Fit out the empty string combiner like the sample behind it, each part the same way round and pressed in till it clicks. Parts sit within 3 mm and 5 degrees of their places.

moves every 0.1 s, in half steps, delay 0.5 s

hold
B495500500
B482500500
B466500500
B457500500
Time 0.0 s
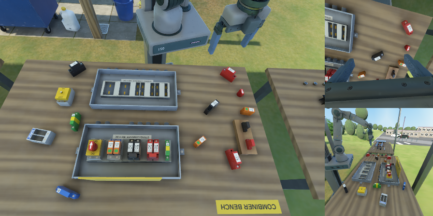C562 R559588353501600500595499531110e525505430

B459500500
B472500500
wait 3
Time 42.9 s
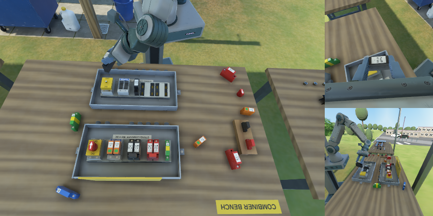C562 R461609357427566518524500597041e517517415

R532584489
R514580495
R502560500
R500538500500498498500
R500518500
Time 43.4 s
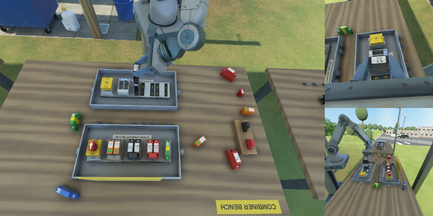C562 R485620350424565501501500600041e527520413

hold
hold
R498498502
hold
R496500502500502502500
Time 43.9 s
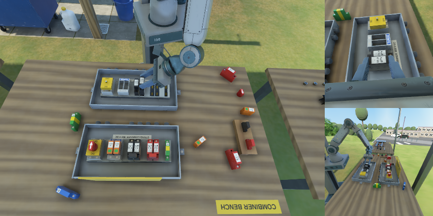C562 R486633349425566500500500600041e531527406

R496504504
R498508504
R498510502
R500512500
R500512500
R500512500
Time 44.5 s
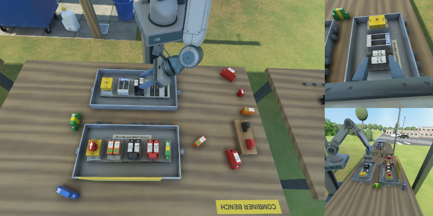C562 R486634350424565500500500600041e531527405

R498512500
R500512500
R500514500
R500520500
R500524500
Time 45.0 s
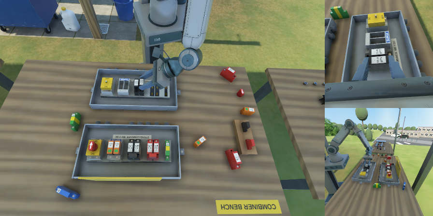C562 R486637350424565500500500600041e531528404

R498530500502500498500
R500502498500500500500
R500502500500500498500
hold
hold
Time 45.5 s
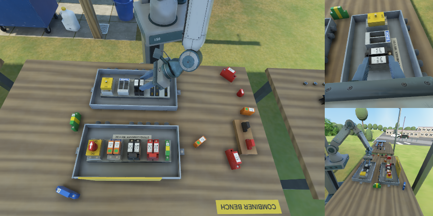C562 R486637350423564500501500600041e532530403

hold
hold
R500502500500500498510
hold
hold
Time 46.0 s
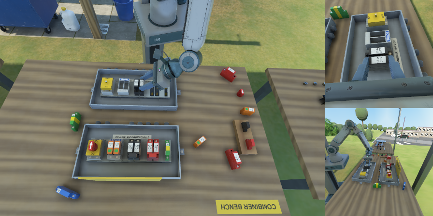C562 R486637350423564500501500600041e532530403

hold
R506484502
R514468499
R526462491500496500500
R535468479500492500500
R556476456500484500500
R577480437500476502485
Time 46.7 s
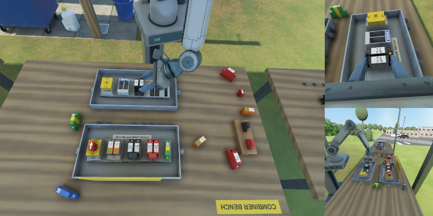C562 R486637350424565500501500600051e532529404

R595488422500468502500
R599494414500466502500
R598498410500466502500
R598502410498466502500
R598504410498464502500
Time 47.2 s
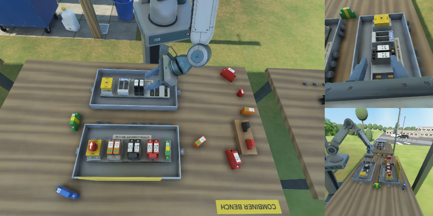C562 R495629344424565494492500600051e534527407

R598504410498464502500
R596506408498464502500
R594510410498464502500
R583514419498468502500
R567516431498474500500
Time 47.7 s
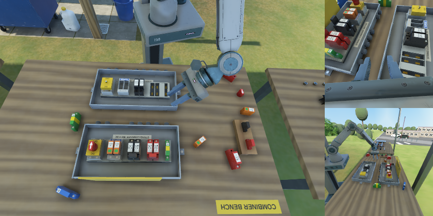C562 R521628322428563472464500593036e543536402

R544516448498482500500
R523514467498488500500
R507508484
hold
hold
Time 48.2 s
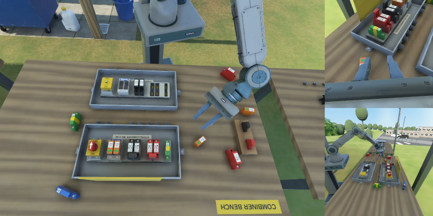C562 R543631300438562452439499579036e549548395

R500500500
R500502500
R496514496500506500500
R490528492502512500500
R483542487502516500500
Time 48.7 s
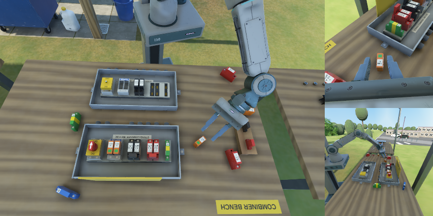C562 R548633294441562447433500574036e550551393

R477550483500514500500
R477544485500508500500
R482532489
R490514494
hold
hold
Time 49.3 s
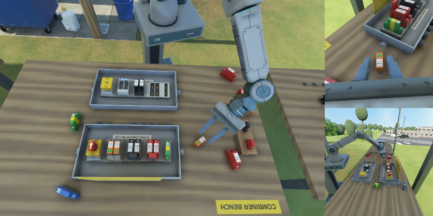C562 R546639292437562453440500580036e550560388

R500500500500500500464
hold
hold
hold
hold
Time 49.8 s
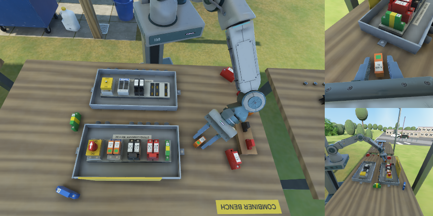C562 R542645290436562454441500581036e549564386

hold
R496482504
R486464511500496500500
R461448526500486500500
R436446545500478500500
R418446559500472500500
R411454568500468500500
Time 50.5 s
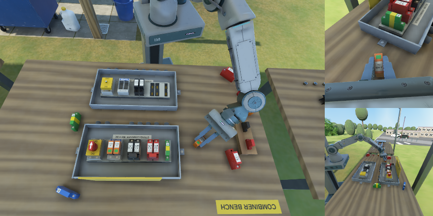C562 R542644290436562454441499581017e549563387

R407462570500466500500
R407470572502466500500
R411476572502468500500
R413482570502470500500e430438549
R415484568502470500500e402444542
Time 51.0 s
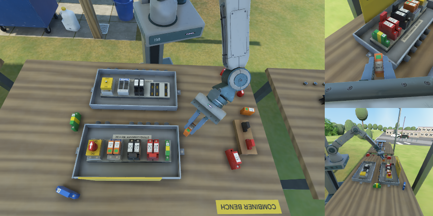C562 R527631301447561441426500567017e541537400

R413484566500468500500
R424488559500470500500
R442492548500476500500
R454496538500480500500
R455498536500482500500
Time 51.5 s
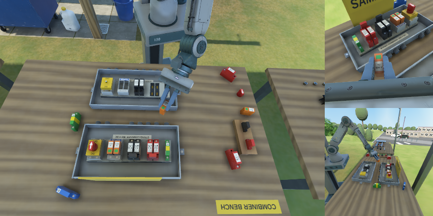C562 R504625319465562429410500544017e525519414

R453500536500482500500
R453502536500482500500
R453504536500482500500
R453504536500482500500
R452510538500482500500
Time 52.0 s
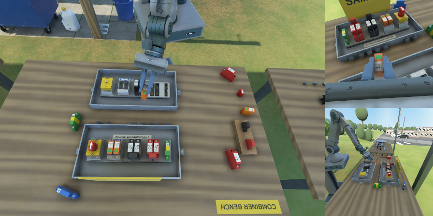C562 R488623331481562424403501525017e504512423

R446526542500480500500
R450536540500482500500e395528528
R465536525500488500500e415530518
R485528513e446524504
R496516504500498500500e476514499
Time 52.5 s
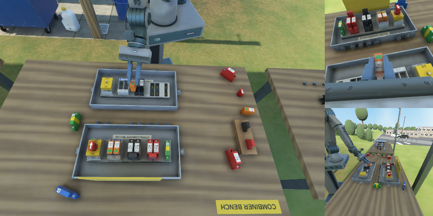C562 R477624341493561421400500509017e483512432

hold
hold
hold
hold
R498504500
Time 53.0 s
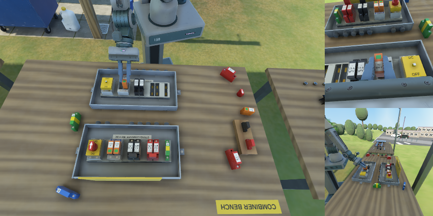C562 R470631346500561421400500500017e465518435

R498506500e486508499
R500510500e482510497
R500512500e486510495
R500512500e488510493
R500514500e488510493
R500512500e488510493
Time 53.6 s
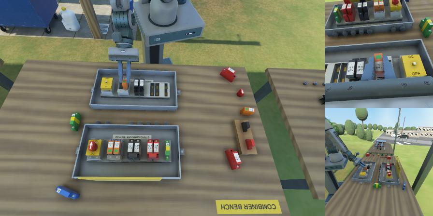C562 R469632346500561421400500500017e464519435

R500514500e488512493
R500512500e488512494
R500512500e486512495
R500514498e486512493
R500518498e486514493
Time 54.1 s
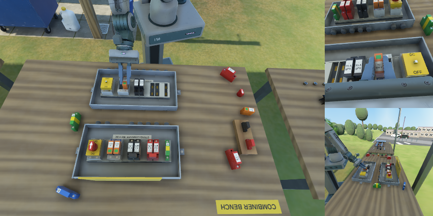C562 R469635347500561421400500500017e461521434

R500524498e484518491
R500528498e481520487
R500502496502500500500e502498500
R500500498502500498500e506496500
Re504498498
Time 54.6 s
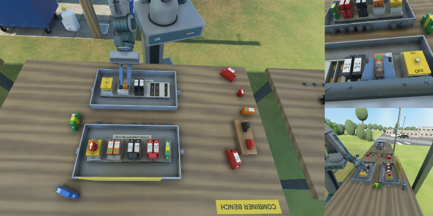C562 R469636347500560420400500500017e458523433

hold
hold
hold
R500500498502500500510
hold
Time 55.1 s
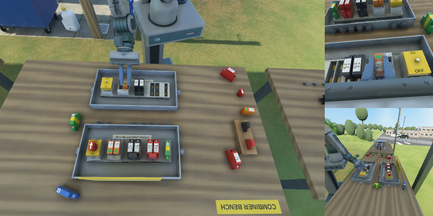C562 R469636347500561420400500500017e458523433

hold
R502500500500502498500
hold
hold
hold
R498486508e497494522
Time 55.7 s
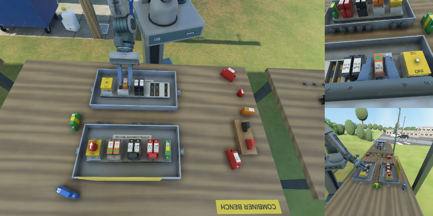C562 R469636346500561421400500500027e458522433

R498472512e498488542
R493464512e496486548
R484468501502498500500e490492544
R459476480504498500500e470508537
R436482463506496500500e449526530
